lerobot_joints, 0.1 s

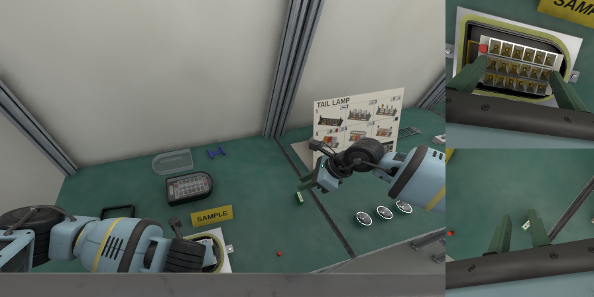R joints 67 60 -73 103 -99 57 -24, 467 -265 118, 21 38 -90, 88 -47 0, 27. L joints 61 27 -98 127 -151 99 115, 268 86 53, 30 7 -95, 25 -97 0, 96. Torso joints 503. Base. Head 0 46. Camera 112 0 650, 70 0 -72, 0 -100 0
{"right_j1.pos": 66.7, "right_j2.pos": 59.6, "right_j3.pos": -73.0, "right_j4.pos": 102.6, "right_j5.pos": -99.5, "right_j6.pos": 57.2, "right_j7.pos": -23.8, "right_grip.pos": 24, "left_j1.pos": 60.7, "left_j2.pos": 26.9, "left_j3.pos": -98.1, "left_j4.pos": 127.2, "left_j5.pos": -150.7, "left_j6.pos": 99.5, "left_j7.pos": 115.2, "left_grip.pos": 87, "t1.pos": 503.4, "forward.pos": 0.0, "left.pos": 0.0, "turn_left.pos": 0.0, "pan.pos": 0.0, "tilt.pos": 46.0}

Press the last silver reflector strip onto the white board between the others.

{"right_j1.pos": 66.6, "right_j2.pos": 59.6, "right_j3.pos": -73.1, "right_j4.pos": 102.5, "right_j5.pos": -99.5, "right_j6.pos": 57.2, "right_j7.pos": -23.8, "right_grip.pos": 24, "left_j1.pos": 60.6, "left_j2.pos": 26.9, "left_j3.pos": -98.1, "left_j4.pos": 127.2, "left_j5.pos": -150.7, "left_j6.pos": 99.5, "left_j7.pos": 115.2, "left_grip.pos": 96, "t1.pos": 503.6, "forward.pos": -0.2, "left.pos": 0.2, "turn_left.pos": 0.0, "pan.pos": 0.1, "tilt.pos": 46.0}
